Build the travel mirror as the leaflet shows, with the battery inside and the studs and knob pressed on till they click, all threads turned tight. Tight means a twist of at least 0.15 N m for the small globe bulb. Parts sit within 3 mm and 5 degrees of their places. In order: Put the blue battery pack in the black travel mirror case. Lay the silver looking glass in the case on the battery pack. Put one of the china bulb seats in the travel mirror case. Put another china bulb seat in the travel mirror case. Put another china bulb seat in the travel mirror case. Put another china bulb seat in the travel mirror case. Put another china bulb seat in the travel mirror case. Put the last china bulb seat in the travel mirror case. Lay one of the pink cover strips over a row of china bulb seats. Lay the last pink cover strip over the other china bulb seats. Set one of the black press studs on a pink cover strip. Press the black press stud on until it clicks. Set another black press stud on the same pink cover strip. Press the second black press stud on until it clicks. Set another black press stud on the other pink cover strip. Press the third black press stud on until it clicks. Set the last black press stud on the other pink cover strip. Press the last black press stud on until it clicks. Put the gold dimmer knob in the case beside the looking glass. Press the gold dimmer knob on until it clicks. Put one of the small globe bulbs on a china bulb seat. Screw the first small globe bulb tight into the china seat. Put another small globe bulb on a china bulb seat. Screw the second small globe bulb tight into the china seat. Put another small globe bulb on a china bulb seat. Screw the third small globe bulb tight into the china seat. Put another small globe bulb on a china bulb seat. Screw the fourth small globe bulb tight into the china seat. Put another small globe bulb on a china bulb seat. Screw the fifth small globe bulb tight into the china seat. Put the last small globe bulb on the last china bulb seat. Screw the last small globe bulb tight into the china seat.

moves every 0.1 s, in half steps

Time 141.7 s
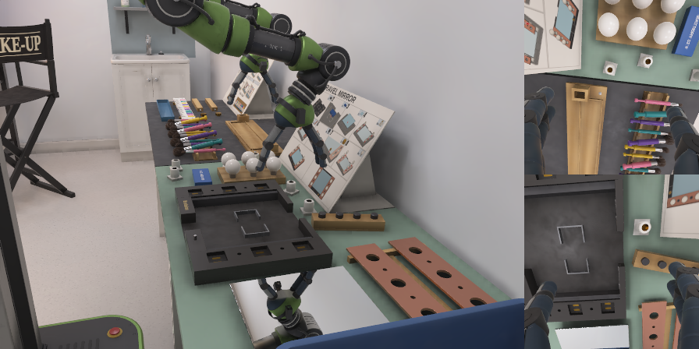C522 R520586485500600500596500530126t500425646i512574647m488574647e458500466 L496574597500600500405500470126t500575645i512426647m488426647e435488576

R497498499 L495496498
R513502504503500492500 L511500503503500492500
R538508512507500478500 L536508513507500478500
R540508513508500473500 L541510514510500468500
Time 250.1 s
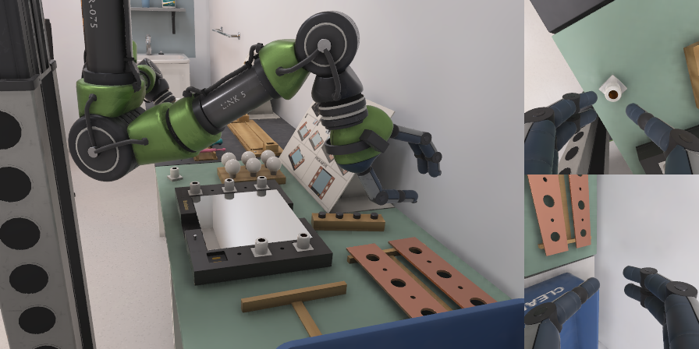C522 R557558393580557516551420530027t500477645i512522647m488522646e447551408 L438608555500600500597500475033t500525645i512475646m488475646e426543473

hold
hold
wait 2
L503516501
L505532502
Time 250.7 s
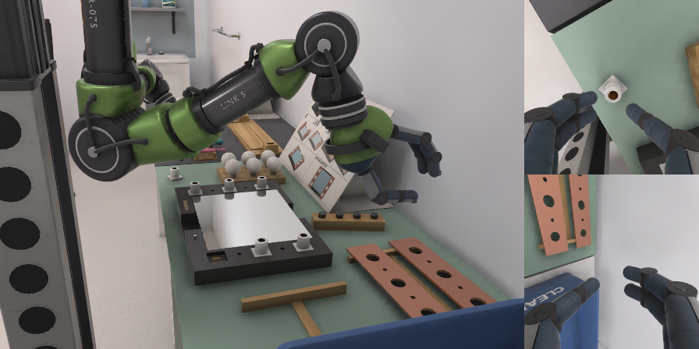C522 R557558393580557517551420530027t500477645i512522647m488522646e447551408 L438609554500600500597500475033t500525645i512475646m488475646e425543474

L505548502
L503550501500498500500
L503544501
L500534500
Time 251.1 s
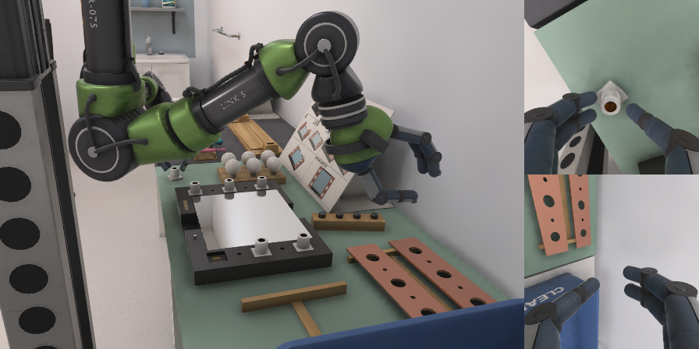C522 R557558393580557517551420530027t500477645i512522647m488522646e447551408 L439616555500600500597500475033t500525645i512475646m488475646e424544475

L500520500500500500500
hold
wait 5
L499502498
hold
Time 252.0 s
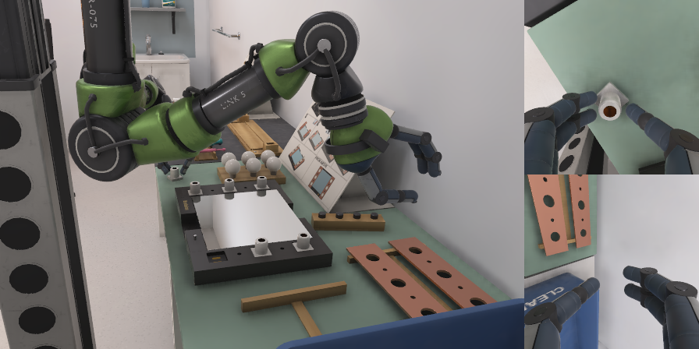C522 R557558393580557517551420530027t500477645i512522647m488522646e447551408 L439619555500600500597500475033t500525645i512475646m488475646e424544475

hold
hold
Lt500497500i500504500m500504500
L498498501t500496500i500505500
Lt500496500m500504500
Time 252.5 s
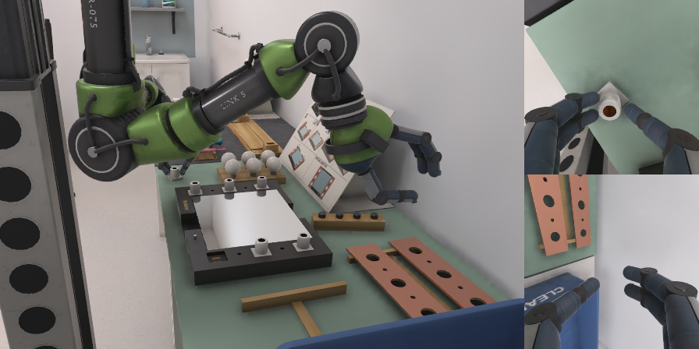C522 R557558393580557517551420530027t500477645i512522647m488522646e447551408 L439619554500600500597500475027t500522645i512478646m488478646e424544475

Lt500496500i500505500m500504500
Lt500496500i500505500m500504500
Lt500496500i500505500m500504500
Lt500496500i500502500m500504500
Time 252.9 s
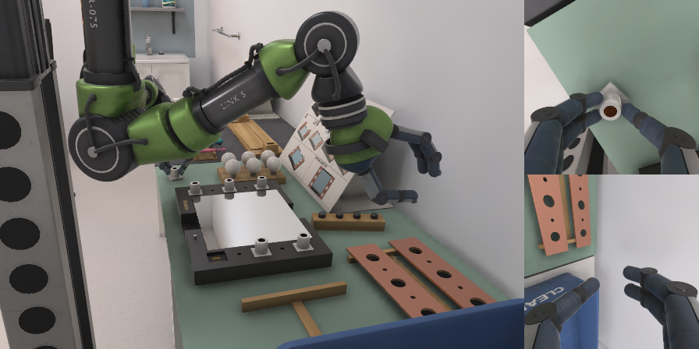C522 R557558393580557517551420530027t500477645i512522647m488522646e447551408 L439619554500600500597500475020t500519645i512482647m488482646e424544475

Lt500501500i500499500m500504500
Lm500505500
Lt500494498i500506498m500503499
Lt500488496i500509497m500505498
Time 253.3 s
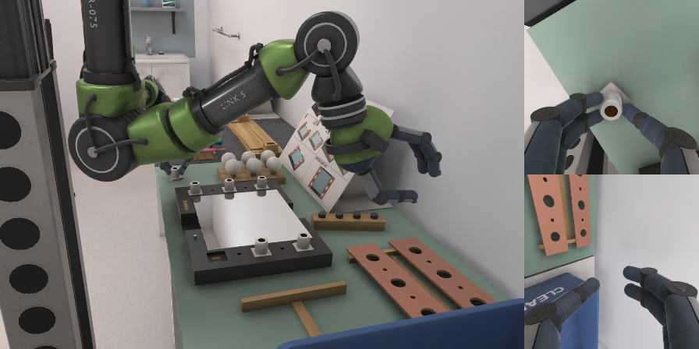C522 R557558393580557517551420530027t500477645i512522647m488522646e447551408 L439619554500600500597500475018t500519645i512483646m488485647e424544475

Lt500491497i500506498m500502498
L501496502t500492497i500507498m500505498
L509476513500502500500t500491497i500508498m500507498
L523454531500506500500i500509497m500508497
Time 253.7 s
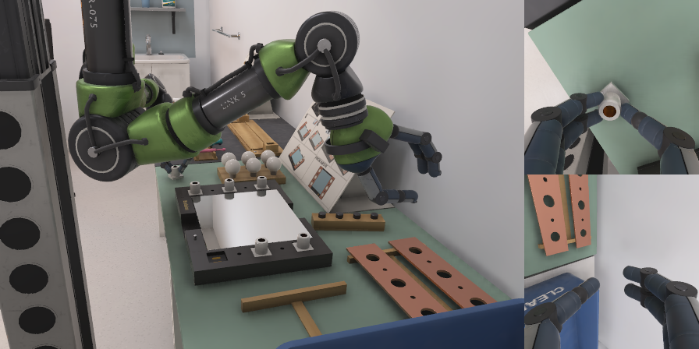C522 R557558393580557517551420530027t500477645i512522647m488522646e447551408 L440617556500600500597500475017t500517645i512482647m488484646e424544475

L542434555500510500500t500490497
L560426577500516500500
L578422597500520500500
L586420608499524498500
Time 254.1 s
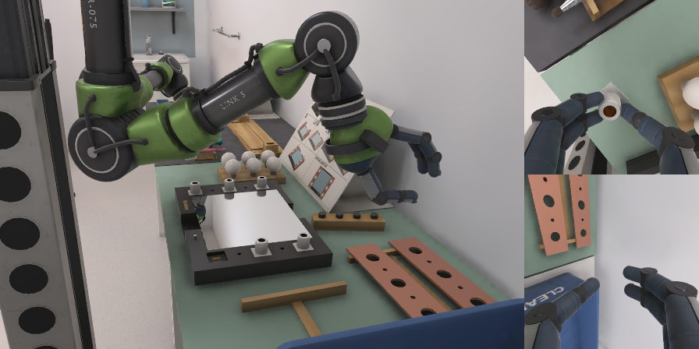C522 R557558393580557517551420530027t500477645i512522647m488522646e447551408 L450605569499600500594501466017t500517645i512483646m488484646e419548487

L591420613499526498500
L593418614499528498500t500490496i500510497
L593418614502528499500
L595418613503526496500
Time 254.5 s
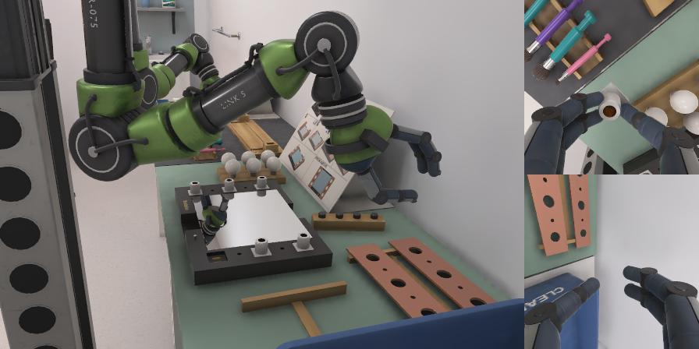C522 R557558394580557516551420530027t500477645i512522647m488522646e447551408 L466591588499600500587501451016t500517645i512483647m488484646e423552513

L599418606508524494500
L605420594511522490500
L621430559511524490500
L633442516508528494500
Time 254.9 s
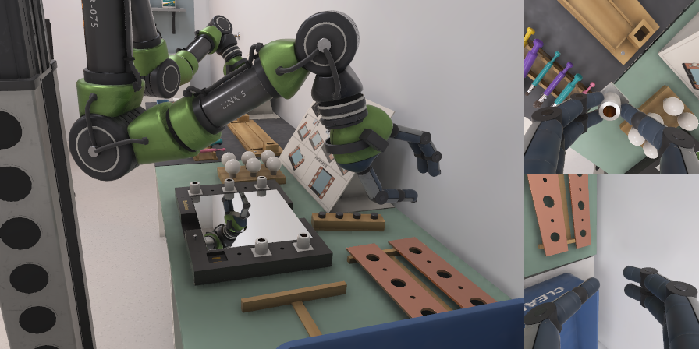C522 R557558394580557516551420530027t500477645i512522647m488522646e447551408 L486579603504600505579500439016t500517645i512483647m488484646e433548535

L629468457504534495500t500489496i500511496m500509497
L616492410502538499500t500488496i500512496m500510497
L596514373498540501500t500487495i500513495m500511496
L581524358496542502500
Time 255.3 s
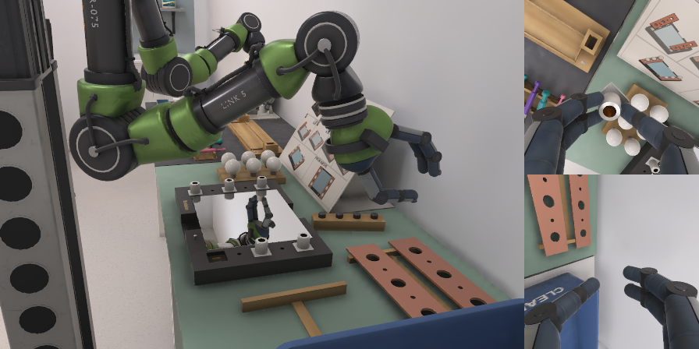C522 R557558394580557516551420530027t500477645i512522647m488522646e446551408 L505578589505600505564501423016t500517645i512483646m488485646e440547536

L572530352496542505500
L568534349496544505500
L568536349497546506500
L568536349495548507500
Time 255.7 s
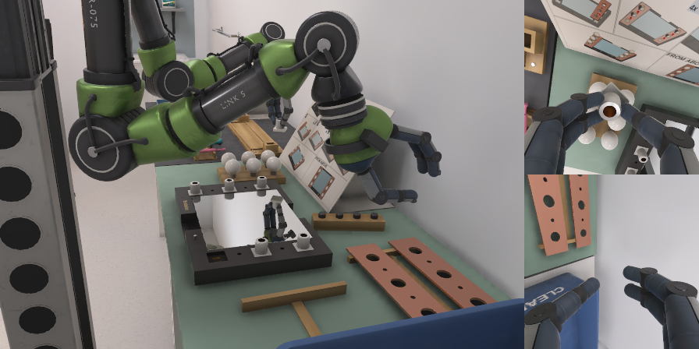C522 R557558394580557516551420530027t500477645i512522647m488522646e446551408 L518584563502600502542501409016t500517645i512483646m488485646e442548528

L566536350497546506500
L565536349496544505500
L560536347498542501500
L554534345497540499500
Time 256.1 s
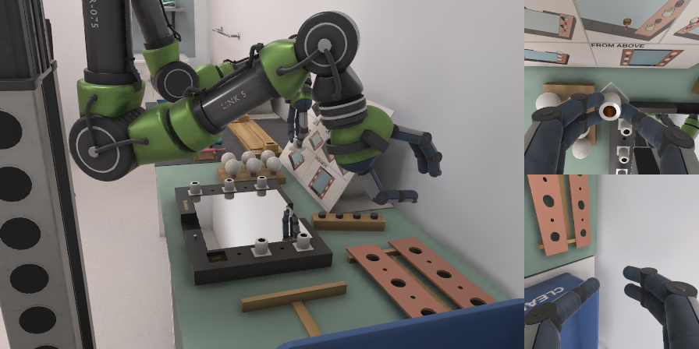C522 R557558394580557516551420530027t500477645i512522647m488522646e446551408 L529590537499600501517501401016t500517645i512483646m488485646e447548523

L539532342497538499500
L522532339497538499500
L496530337499536498500
L474528338499536498500
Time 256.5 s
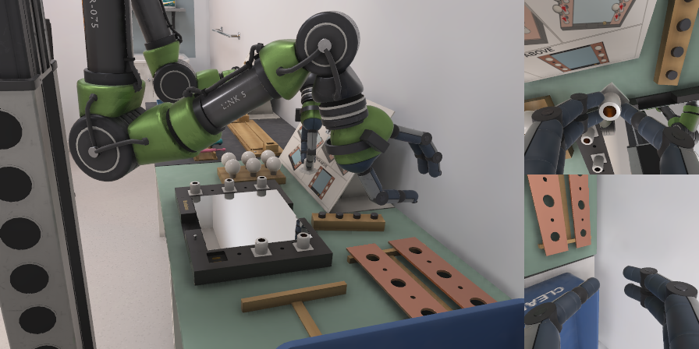C522 R557559393580557516551420530027t500477645i512522647m488522646e446551408 L532595510499600501494501400016t500517645i512483646m488485646e449548517

L450524343499536498500
L432520348497536499500
L414518358497534499500
L402514364497532499500
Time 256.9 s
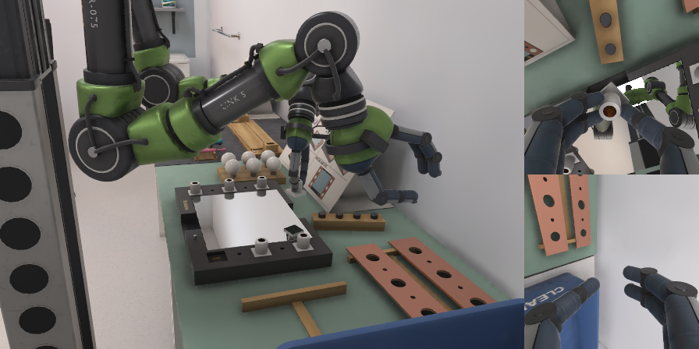C522 R557559393580557516551420530027t500477645i512522647m488522646e446551408 L521599484500600501474501404016t500517645i512483646m488485646e442550511

L395512368497530499500
L389512371498530501500
L390512372498530501500
L391514374498528501500
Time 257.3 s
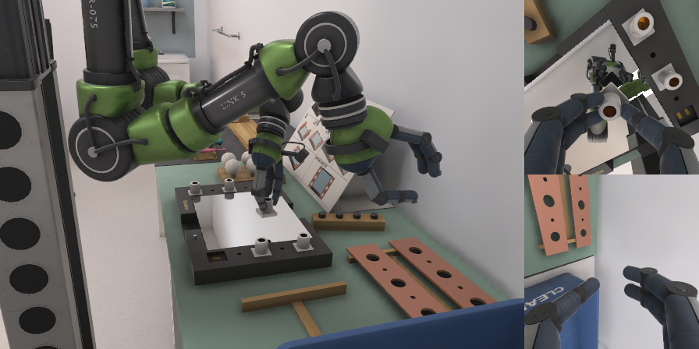C522 R557558393580557516551420530027t500477645i512522647m488522646e446551408 L503601462500600501457501410016t500517645i512483646m488485646e432551509

L397516380498524501500
L403516388498522501500
L415518402498518501500
L427520416496514502500
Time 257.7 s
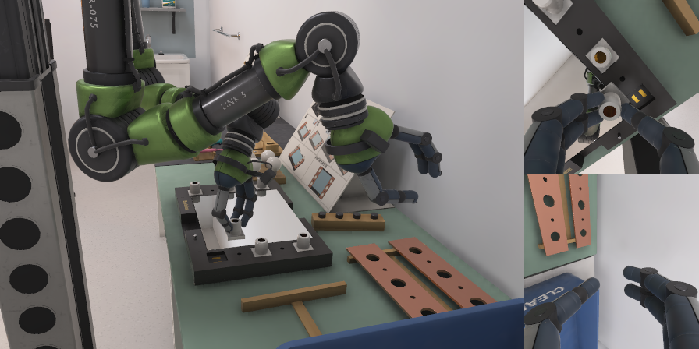C522 R557559393580557516551420530027t500477645i512522647m488522646e447551408 L488604443500600501446501416016t500517645i512483646m488485646e428551509

L444526437
L458528454498504501500
L475522475
hold
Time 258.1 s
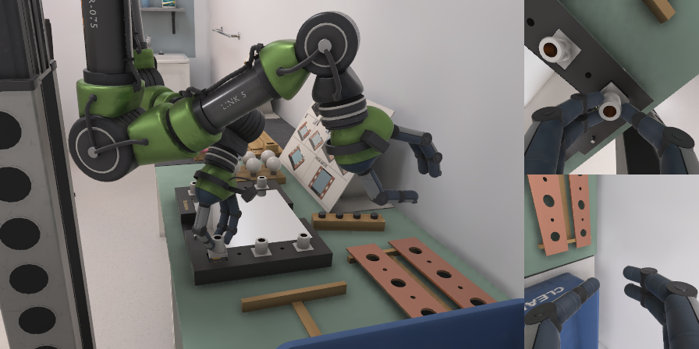C522 R557559393580557517551420530027t500477645i512522647m488522646e447551408 L481609435500600501443501418016t500517645i512483646m488485646e428551508

L496504497497500499500
hold
hold
hold
L496498502501498497500
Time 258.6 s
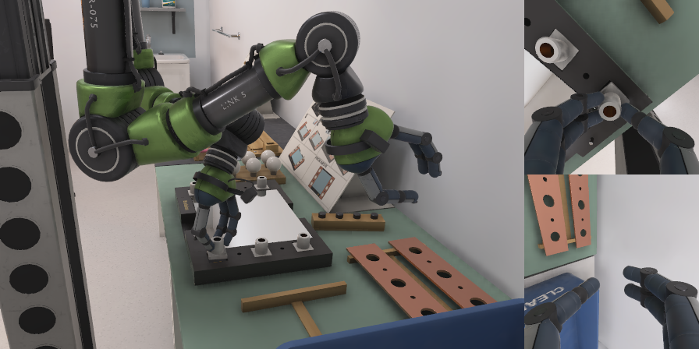C522 R557559393580557517551420530027t500477645i512522647m488522646e447551408 L481609435500600500443500418016t500517645i512483646m488485646e428551508

L495500503502496495500
L496504505503494492500
L497508504
L496510502
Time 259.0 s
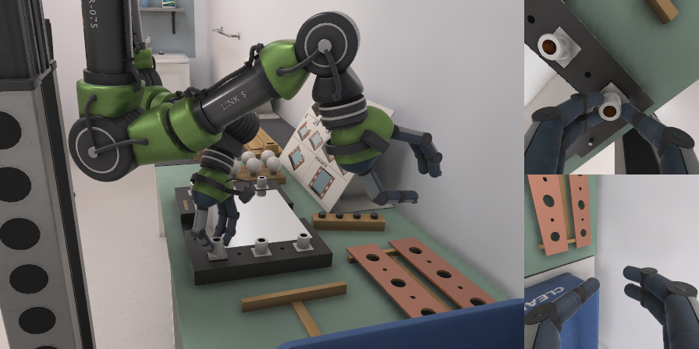C522 R557559393580557517551420530027t500477645i512522647m488522646e447551408 L481610435503600501445503416016t500517645i512483646m488485646e427551509

L498512501
L498514501
L498514501
L498510501
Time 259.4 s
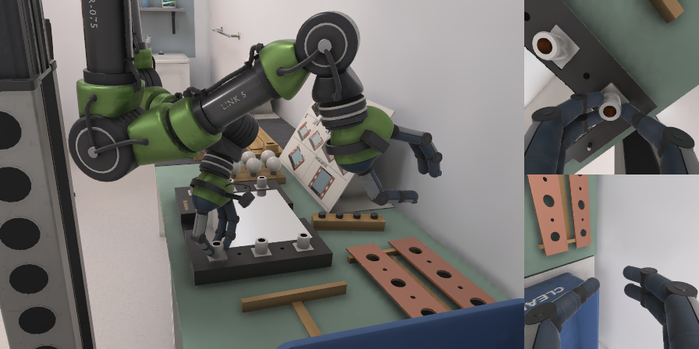C522 R557559393580557517551420530027t500477645i512522647m488522646e447551408 L481612435503600501446503416016t500517645i512483646m488485646e426551509

hold
hold
hold
Rt500491500i500508500m500508500 Lt500494498i500507498m500505498
Rt500483500i500517500m500517500 Lt500499500i500501500m500501500
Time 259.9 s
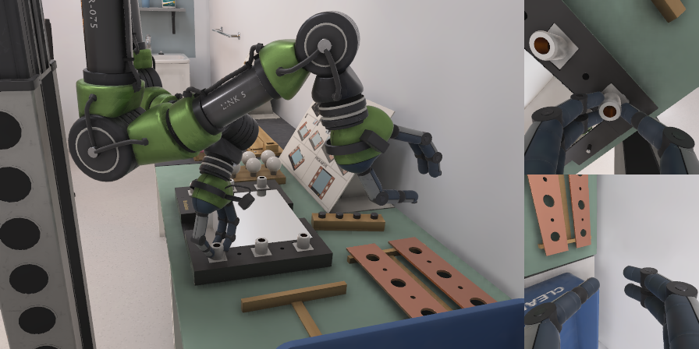C522 R557559393580557517551420530030t500476646i512523647m488523647e447551408 L481613435504600501446503416016t500517645i512483646m488485646e426551509

Rt500476500i500524500m500524500 Lt500502500i500498500m500498500
Rt500481500i500519500m500519500 Lt500503500i500497500m500497500
Lt500503500i500496500m500496500
Lt500506500i500494500m500493500
